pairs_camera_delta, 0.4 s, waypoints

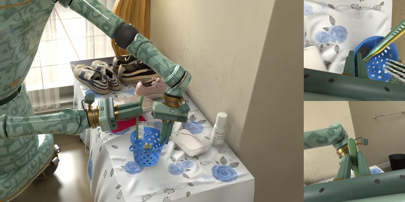R -42 21 1212, 98 -21 1, 13 55 -83, 17. L 40 128 1289, -19 96 21, -96 -15 -22, 4. Camera 903, 7 -83 -55

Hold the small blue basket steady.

R: position x=-9 y=+49 z=+35 rotation rx=+0.0 ry=+0.1 rz=+0.0 grip=-6 | L: position x=+0 y=+0 z=+0 rotation rx=-0.1 ry=+0.0 rz=+0.0 grip=-1
